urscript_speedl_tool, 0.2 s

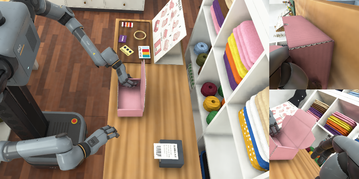R -76 1006 402, 38 86 33, 66 -51 56, 59, tips 17 9 124, 27 85 125, 6 85 124, -16 85 121. L 53 1138 798, 81 58 0, 1 -2 100, 4, tips 17 -36 123, 24 -56 125, 6 -56 124, -13 -54 121. Base. Camera 1991, 4 83 55, 100 -5 0

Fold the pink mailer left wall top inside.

speedl(in_tool([0.000, 0.000, 0.000, 0.00, 0.00, 0.00]), a=5) # right
rq_move(96) # right
set_thumb([0.000, 0.000, 0.000]) # right
set_index([0.000, 0.000, 0.000]) # right
set_middle([0.000, 0.000, 0.000]) # right
set_ring([0.000, 0.000, 0.000]) # right
speedl(in_tool([0.000, 0.000, 0.000, 0.00, 0.00, 0.00]), a=5) # left
rq_move(255) # left
set_thumb([0.000, 0.000, 0.000]) # left
set_index([0.000, 0.000, 0.000]) # left
set_middle([0.000, 0.000, 0.000]) # left
set_ring([0.000, 0.000, 0.000]) # left
set_base([0.029, 0.000, -0.01])
